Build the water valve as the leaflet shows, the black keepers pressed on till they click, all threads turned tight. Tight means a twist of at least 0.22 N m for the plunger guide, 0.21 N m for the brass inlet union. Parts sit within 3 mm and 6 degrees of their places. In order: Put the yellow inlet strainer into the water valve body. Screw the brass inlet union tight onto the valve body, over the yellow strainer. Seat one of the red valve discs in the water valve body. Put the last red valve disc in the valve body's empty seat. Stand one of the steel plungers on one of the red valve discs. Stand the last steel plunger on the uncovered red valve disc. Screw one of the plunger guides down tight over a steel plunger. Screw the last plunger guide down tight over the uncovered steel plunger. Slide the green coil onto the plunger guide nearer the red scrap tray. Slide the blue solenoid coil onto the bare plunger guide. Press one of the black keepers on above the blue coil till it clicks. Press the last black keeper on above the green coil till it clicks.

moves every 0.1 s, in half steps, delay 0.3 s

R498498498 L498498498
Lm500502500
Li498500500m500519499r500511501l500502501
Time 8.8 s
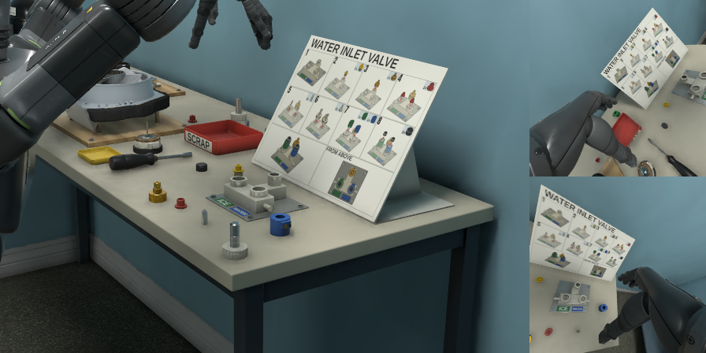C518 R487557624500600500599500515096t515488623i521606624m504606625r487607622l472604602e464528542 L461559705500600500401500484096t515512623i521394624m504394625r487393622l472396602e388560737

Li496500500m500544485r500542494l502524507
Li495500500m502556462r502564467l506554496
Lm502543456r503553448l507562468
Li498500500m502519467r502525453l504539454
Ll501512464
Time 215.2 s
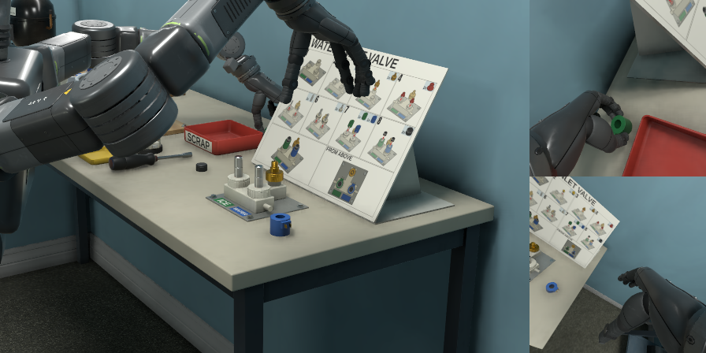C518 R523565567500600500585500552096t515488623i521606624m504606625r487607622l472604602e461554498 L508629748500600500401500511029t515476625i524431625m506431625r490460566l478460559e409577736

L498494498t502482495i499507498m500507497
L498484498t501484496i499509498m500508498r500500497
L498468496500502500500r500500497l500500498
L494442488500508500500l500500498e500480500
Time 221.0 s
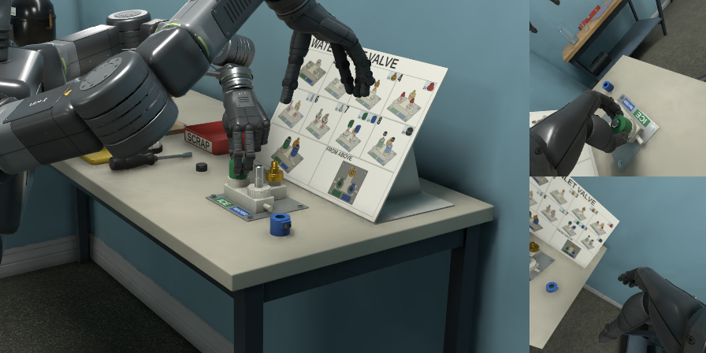C518 R523565567500600500585500552096t515488623i521606624m504606625r487607622l472604602e461554498 L491618647500600500470500595026t515474624i524432625m506433625r490457556l478458551e431570724

Lt500501500i500498500m500498500
L498498500t500501500i500498500m500498500
Lt500502500i500497500m500497500
Lt500506500i500495500m500494500r500501501l500501501
Lt500507500i500494500m500493500r500501502
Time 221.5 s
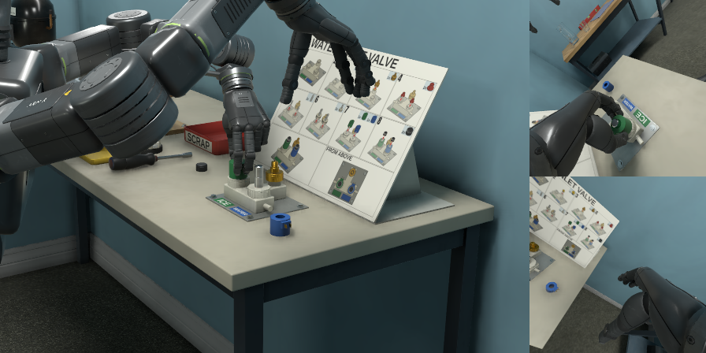C518 R523565567500600500585500552096t515488623i521606624m504606625r487607622l472604602e461554498 L491618647500600500470500595030t515476624i524430625m506431625r490457556l478458551e431570724

Lt500506500i500495500r500502506l501502505
Lr500501504l501501503
Ll501501506
Lr500502503
Lr500502503l500501504
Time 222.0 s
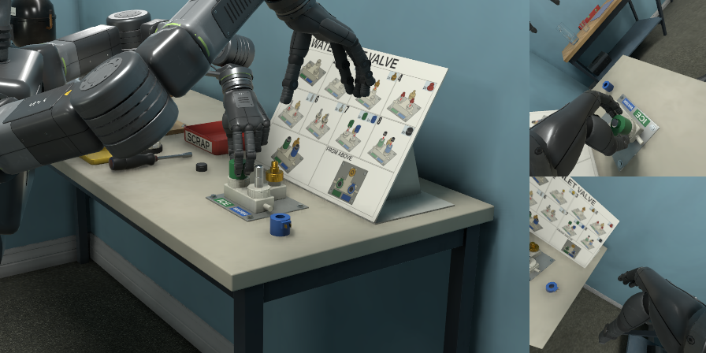C518 R523565567500600500585500552096t515488623i521606624m504606625r487607622l472604602e461554498 L491618647500600500470500595043t515482624i524424625m506424625r490459558l478459553e431570724

Lr500501503l500500502
L498496500r500500502
L498486500
L498470500r500499502
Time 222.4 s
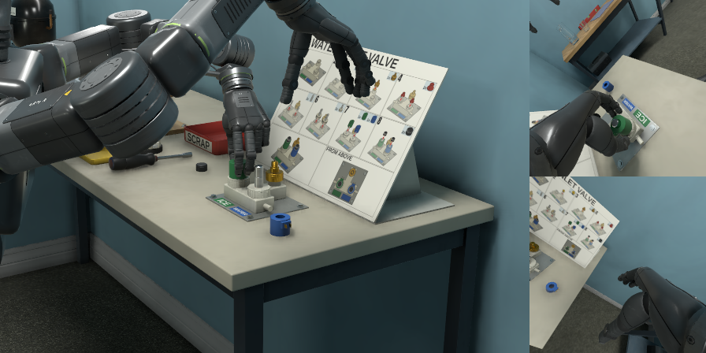C518 R523565567500600500585500552096t515488623i521606624m504606625r487607622l472604602e461554498 L491618647500600500470500595045t515483624i524423625m506423625r490461563l478461558e431570724

L500446500
L500426496500506500500e508468488
L508426478500522500500
L517444456500540500500
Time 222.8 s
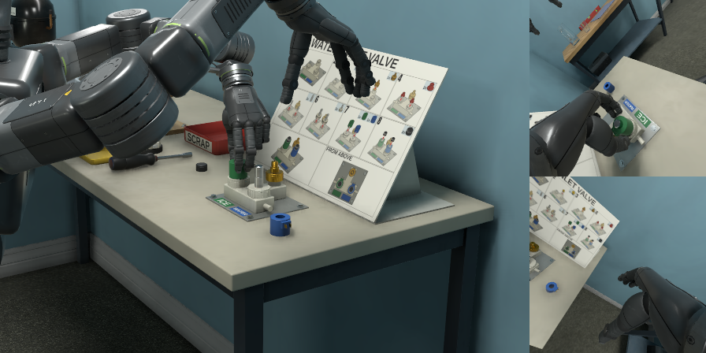C518 R523565567500600500585500552096t515488623i521606624m504606625r487607622l472604602e461554498 L491615647500600500470500595045t515483624i524423625m506423625r490461565l478461559e431569724

L532472425500562500500
L546498401500576500500e611508384
L550518389500584500500e615514353
L548530391500582500500e598522338
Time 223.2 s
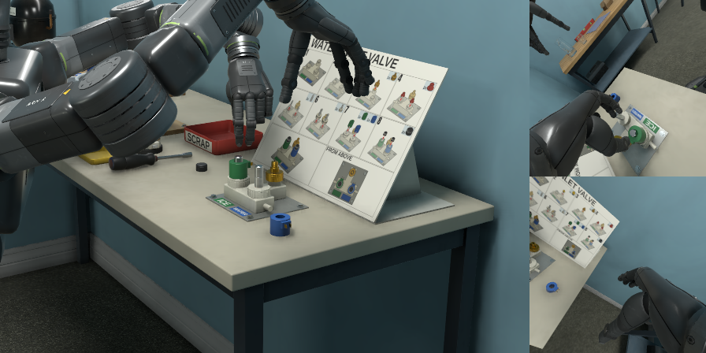C518 R522565567500600500585500552096t515488623i521606624m504606625r487607622l472604602e461554498 L493601642500600500485500599045t515483624i524423625m506423625r490460566l478461559e437564719

L542540401500574498500e576526334
L536550411500566498500e554530333
L527550435500552498500
L517546460500538498500
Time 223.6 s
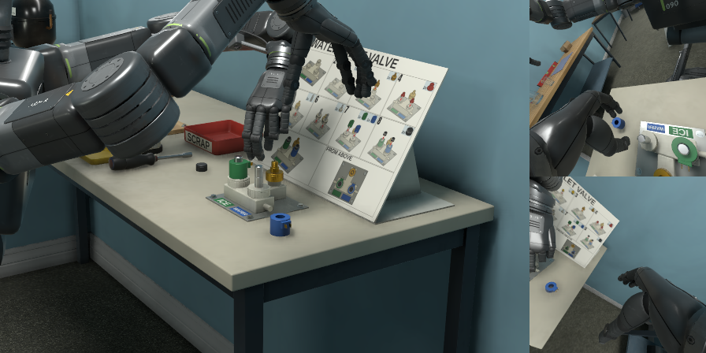C518 R523565567500600500585500552096t515488623i521606624m504606625r487607622l472604602e461554498 L502603623499600500535500594045t515483624i524423625m506423625r490460566l478461559e459567690

L510536482500524498500
L502526492500514498500
L498514500
L498504502500502500500
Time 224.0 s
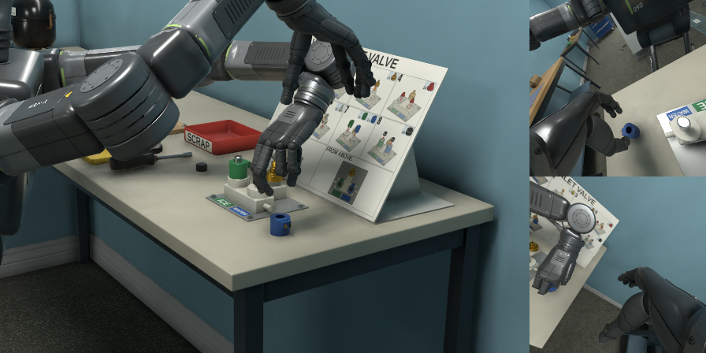C518 R523565566500600500585500552096t515488623i521606624m504606625r487607622l472604602e461554498 L509615606499600500573500568045t515483624i524423625m506423625r490460566l478461559e466573661

hold
hold
L496510500500504498500
L496524500500510498500
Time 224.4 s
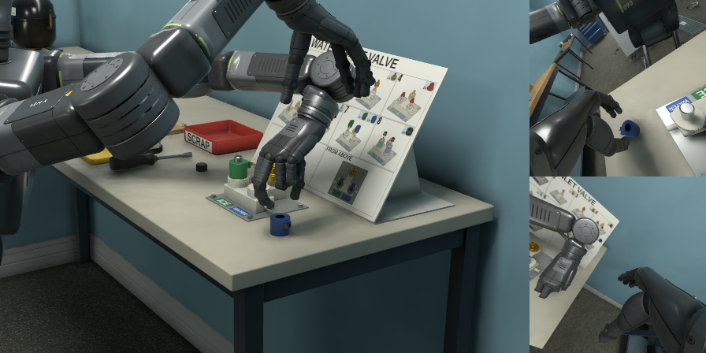C518 R523565567500600500585500552096t515488623i521606624m504606625r487607622l472604602e461554498 L510619604500600500578500563045t515483624i524423625m506423625r490460566l478461559e467575656

L496536500
L496540502
L496534502
L496522502
